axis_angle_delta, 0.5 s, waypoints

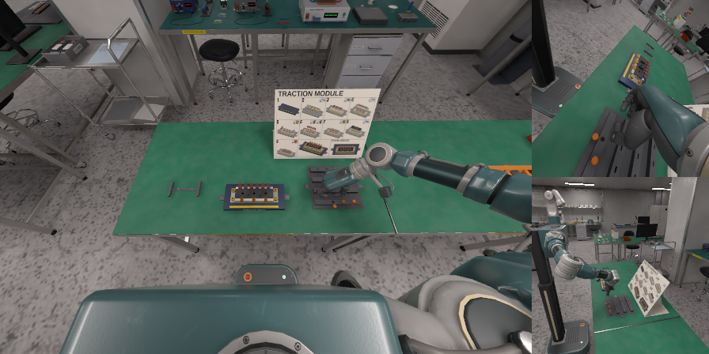R 382 -237 83, -11 -2 -99, -2 100 -2, 11, tips 17 27 107, 18 63 108, 6 44 74, -10 40 66, -21 39 59. Base. Head 0 60. Camera 119 -5 689, 50 0 -87, 0 -100 0

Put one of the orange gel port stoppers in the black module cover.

position: -0.4 -3.5 -5.0; rotation: -0.38 0.92 0.00 1.1; gripper: 0.9; thumb: 0.0 0.2 0.0; index: 0.0 0.1 0.0; middle: 0.0 0.0 0.1; ring: 0.0 0.0 0.1; little: 0.0 0.0 0.1
base: 0.0 0.0 0.0
